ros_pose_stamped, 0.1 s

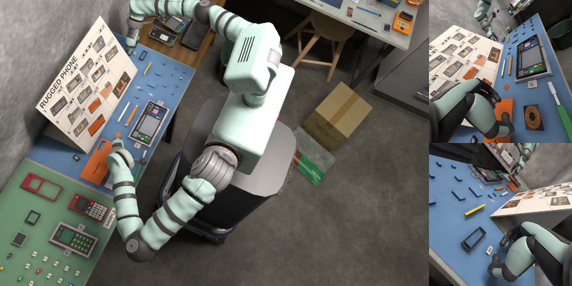R 551 -252 818, 0 0 -100, -3 100 0, 10, tips 15 23 91, 14 56 92, 5 37 62. L 374 195 863, -1 0 -100, -65 76 0, 14, tips 14 -21 91, 14 -58 92, 5 -36 62. Base. Camera 80 625 2297, -1 -40 -92, -91 -38 17
right_pose: {position: {x: 0.5507, y: -0.2516, z: 0.8184}, orientation: {x: 0.015, y: -1.000, z: 0.002, w: 0.002}}
right_gripper: {position: 0.0105}
right_thumb: {thumb_x: 0.0145, thumb_y: 0.0231, thumb_z: 0.0907}
right_index: {index_x: 0.0144, index_y: 0.0556, index_z: 0.0918}
right_middle: {middle_x: 0.0049, middle_y: 0.0369, middle_z: 0.0623}
left_pose: {position: {x: 0.3741, y: 0.1952, z: 0.8631}, orientation: {x: 0.344, y: -0.939, z: -0.001, w: 0.003}}
left_gripper: {position: 0.0138}
left_thumb: {thumb_x: 0.0144, thumb_y: -0.0206, thumb_z: 0.0907}
left_index: {index_x: 0.0144, index_y: -0.0578, index_z: 0.0919}
left_middle: {middle_x: 0.0053, middle_y: -0.0363, middle_z: 0.0622}
base: {forward: 0.0000, left: 0.0000, turn_left: 0.000}

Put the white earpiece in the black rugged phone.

right_pose: {position: {x: 0.5508, y: -0.2503, z: 0.8193}, orientation: {x: 0.015, y: -1.000, z: 0.002, w: 0.001}}
right_gripper: {position: 0.0104}
right_thumb: {thumb_x: 0.0146, thumb_y: 0.0229, thumb_z: 0.0907}
right_index: {index_x: 0.0143, index_y: 0.0548, index_z: 0.0916}
right_middle: {middle_x: 0.0053, middle_y: 0.0370, middle_z: 0.0619}
left_pose: {position: {x: 0.3739, y: 0.1951, z: 0.8632}, orientation: {x: 0.344, y: -0.939, z: -0.001, w: 0.003}}
left_gripper: {position: 0.0137}
left_thumb: {thumb_x: 0.0145, thumb_y: -0.0208, thumb_z: 0.0907}
left_index: {index_x: 0.0144, index_y: -0.0579, index_z: 0.0919}
left_middle: {middle_x: 0.0053, middle_y: -0.0365, middle_z: 0.0617}
